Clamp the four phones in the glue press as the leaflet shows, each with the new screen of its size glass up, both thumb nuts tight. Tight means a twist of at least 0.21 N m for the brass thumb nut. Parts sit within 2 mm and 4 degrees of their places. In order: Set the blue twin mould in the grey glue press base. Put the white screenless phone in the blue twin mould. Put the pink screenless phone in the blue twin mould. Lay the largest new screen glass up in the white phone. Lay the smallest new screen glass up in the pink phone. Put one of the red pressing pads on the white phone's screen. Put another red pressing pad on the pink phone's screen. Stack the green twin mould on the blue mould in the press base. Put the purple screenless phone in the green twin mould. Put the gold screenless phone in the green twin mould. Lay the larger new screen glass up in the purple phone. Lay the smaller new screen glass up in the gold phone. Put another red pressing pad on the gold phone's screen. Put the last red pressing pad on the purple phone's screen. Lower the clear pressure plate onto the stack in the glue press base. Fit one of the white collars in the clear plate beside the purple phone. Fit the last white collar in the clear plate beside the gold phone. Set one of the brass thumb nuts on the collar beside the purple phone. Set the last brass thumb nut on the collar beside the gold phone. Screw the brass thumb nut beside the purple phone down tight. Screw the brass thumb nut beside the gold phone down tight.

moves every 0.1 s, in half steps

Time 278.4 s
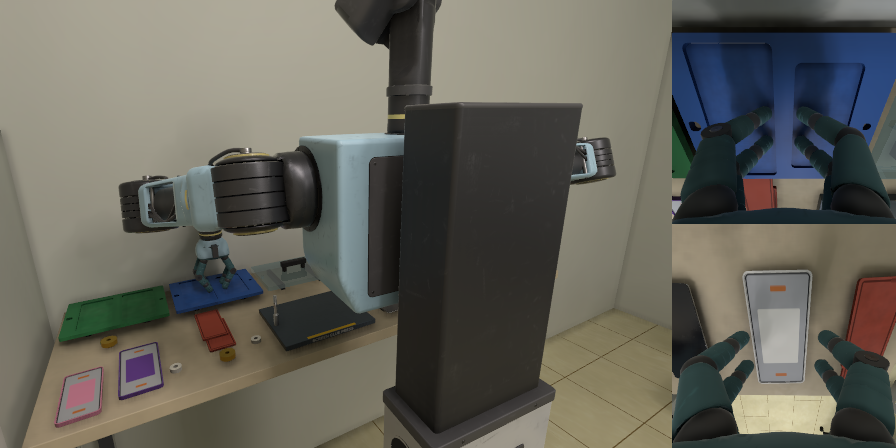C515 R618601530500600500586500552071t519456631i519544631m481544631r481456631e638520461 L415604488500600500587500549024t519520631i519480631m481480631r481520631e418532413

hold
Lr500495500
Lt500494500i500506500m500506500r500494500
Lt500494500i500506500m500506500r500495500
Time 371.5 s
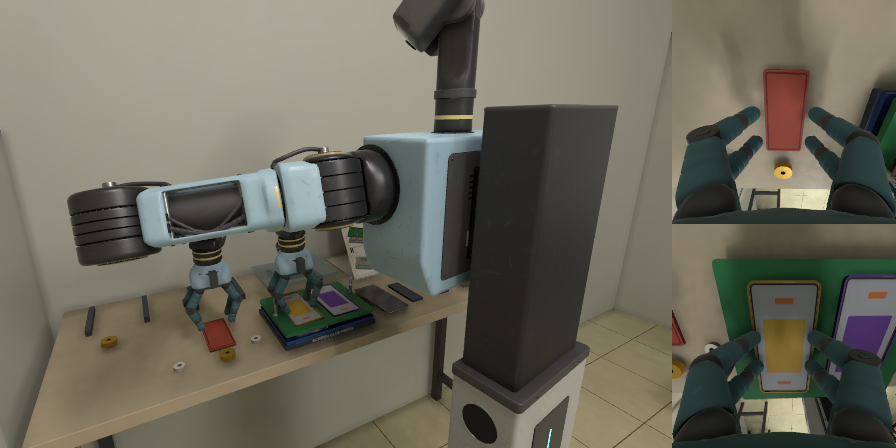C515 R476598449503600501586497550047t519469631i519532631m481532631r481468631e539538489 L431601438500600500586500551049t519533631i519467631m481467631r481532631e434526364

R506504500
hold
hold
R502498500
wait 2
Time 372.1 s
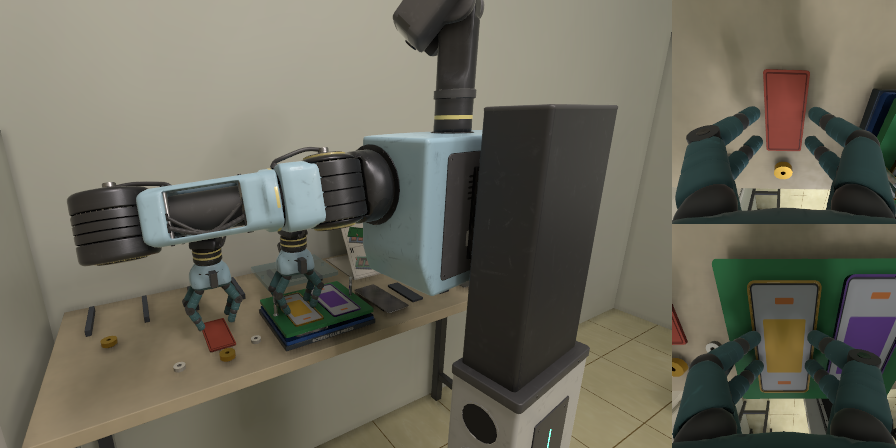C515 R476599449501600499587499550047t519469631i519532631m481532631r481468631e540538491 L431601438500600500586500551049t519533631i519467631m481467631r481532631e434526364

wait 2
R504500498t500506499i500490498m500490498r500510498
R504502498t500505499i500491498m500491498r500509498
Rt500504500i500493499m500493499r500506499
Rt500499500i500499500m500499500r500501500
Rt500496500i500503500m500504500r500496500
Rt500495500i500504500m500505500r500495500
Rt500495500i500505500m500506500r500494500
Rt500496500i500505500m500505500
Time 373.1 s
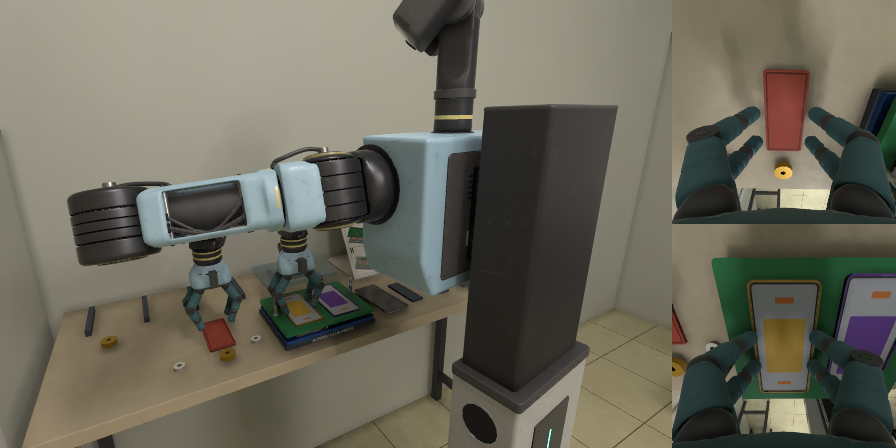C515 R476599449501600500587499550054t519464631i519534631m481535631r481465631e540538491 L431601438500600500586500551049t519533631i519467631m481467631r481532631e434526364

R504500500i500504500m500504500
Rt500499500i500504500r500499500
Rt500501500m500501500r500501500
R502498500i500501500m500499500
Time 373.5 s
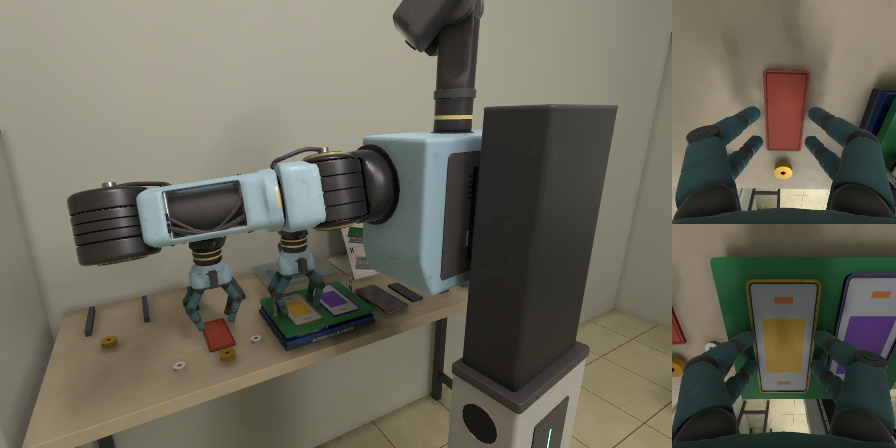C515 R477599449501600500587499550060t519463631i519539631m481538631r481463631e541538491 L431601438500600500586500551049t519533631i519467631m481467631r481532631e434526364

R502494500t500502500i500496500m500497500r500503500
R504488500t500506500i500490500m500491500r500509500
R518470506t500507500i500488499m500489499r500511499
R534450517t500496500i500504500m500504500r500495500
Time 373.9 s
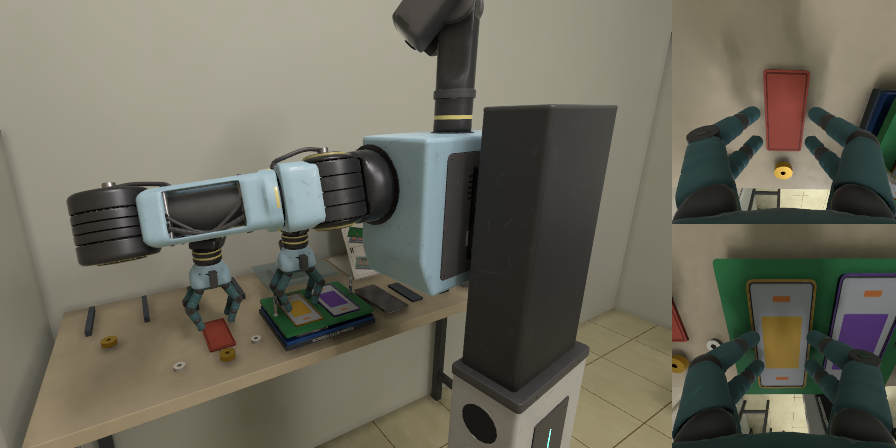C515 R478596450501600500587500550045t519468631i519530630m481530631r481470630e541537491 L431601438500600500586500551049t519533631i519467631m481467631r481532631e434526364

R563442536500498500500
R591448550
R612458563500498500500
R620466567500498500500
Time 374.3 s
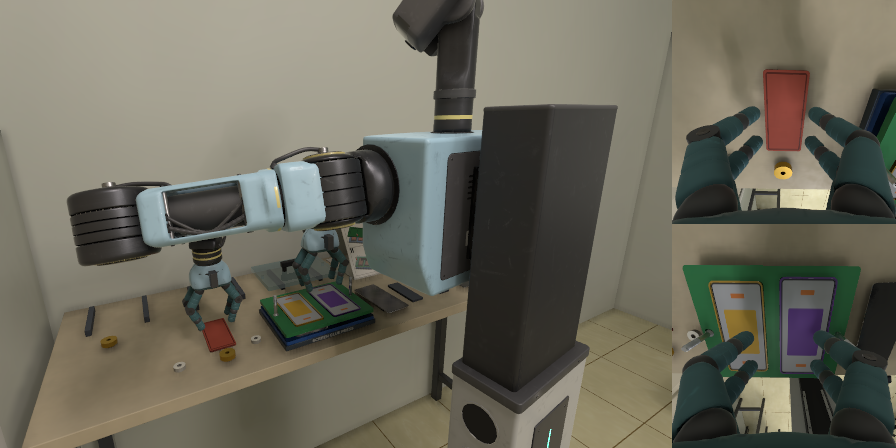C515 R493587458499600500586501551061t519461631i519539631m481539631r481461631e551534504 L431601438500600500586500551049t519533631i519467631m481467631r481532631e434526364

R624472569
R624478569502496498500
R624484569
R624494567
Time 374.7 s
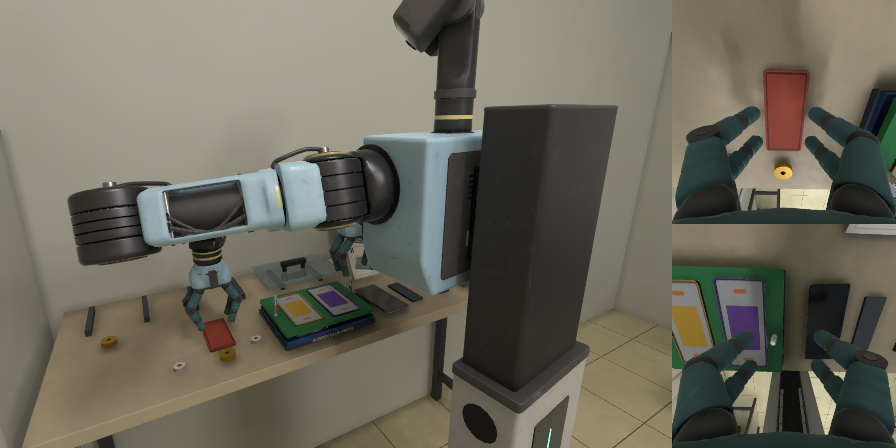C515 R511584469498600500585501552062t519461631i519539631m481539631r481461631e572532516 L431601438500600500586500551049t519533631i519467631m481467631r481532631e434526364

R609528559500498496500
R585568546
R553588527
R530584513
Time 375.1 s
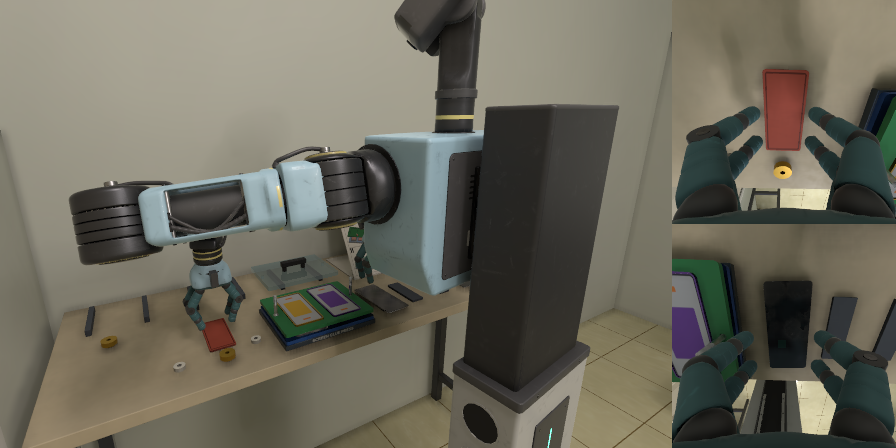C515 R527592477499600500585501553062t519461631i519539631m481539631r481461631e591535519 L431601438500600500586500551049t519533631i519467631m481467631r481532631e434526364

R514558504
hold
hold
hold
R502500500
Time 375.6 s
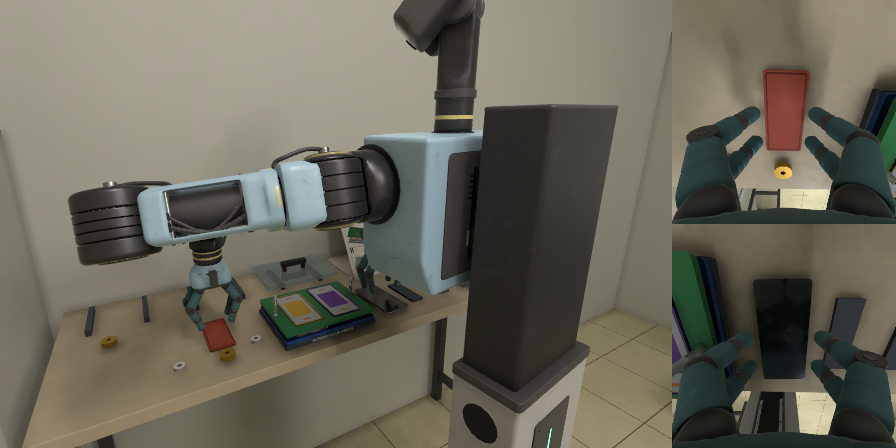C515 R528600478500600500585500553062t519461631i519539631m481539631r481461631e593538518 L431601438500600500586500551049t519533631i519467631m481467631r481532631e434526364

hold
R500512500
R502528498
R502538498
R502540498
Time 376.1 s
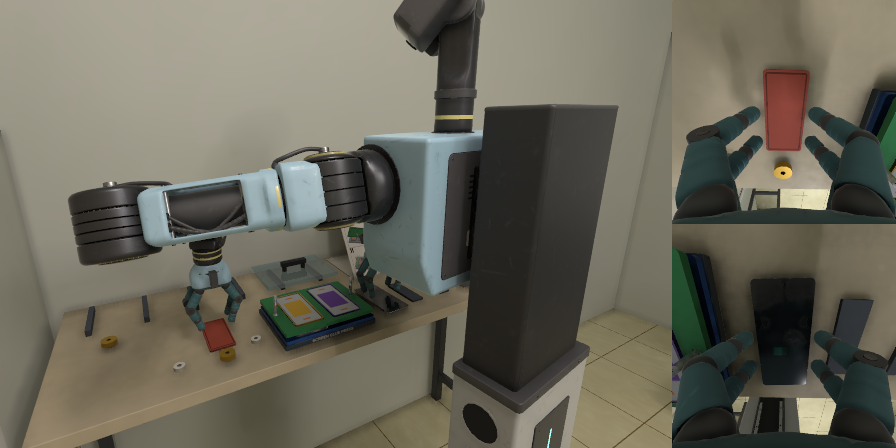C515 R528604478500600500585500553062t519461631i519539631m481539631r481461631e593539518 L431601438500600500586500551049t519533631i519467631m481467631r481532631e434526364

R502528498
hold
hold
Rt500504500i500496500m500496500r500504500
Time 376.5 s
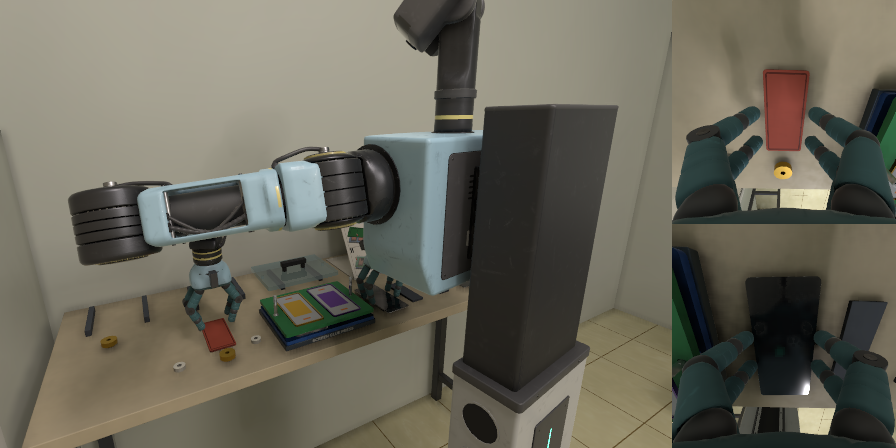C515 R528607478500600500585500553062t519461631i519539631m481539631r481461631e592541517 L431601438500600500586500551049t519533631i519467631m481467631r481532631e434526364

Rt500505500i500495500m500495500r500505500
R502500500t500505500i500495500r500505500
Rt500505500i500495500m500495500r500505500
Rt500505500i500495500m500495500r500505500
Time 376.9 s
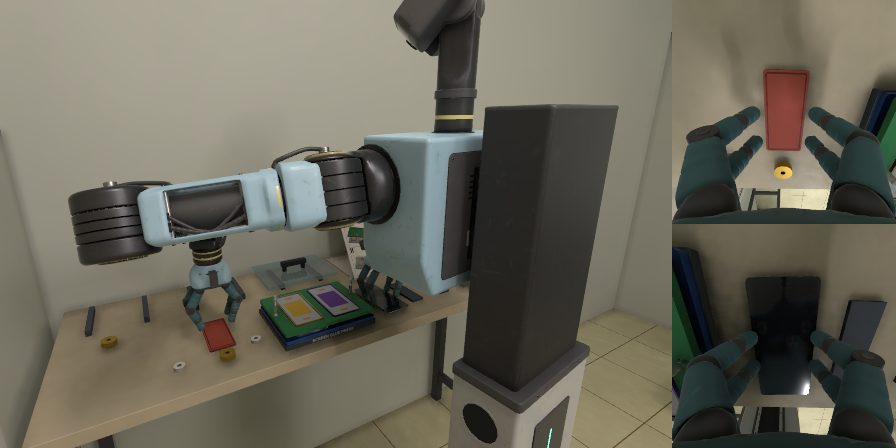C515 R528607478500600500585500553053t519466631i519535631m481536631r481465631e593541517 L431601438500600500586500551049t519533631i519467631m481467631r481532631e434526364

Rt500505500i500495500m500495500r500505500
Rt500505500i500495500m500495500r500505500
Rt500500501i500495500m500495500r500505500
Ri500499500m500495500r500505500
Rt500501500m500498500r500501500
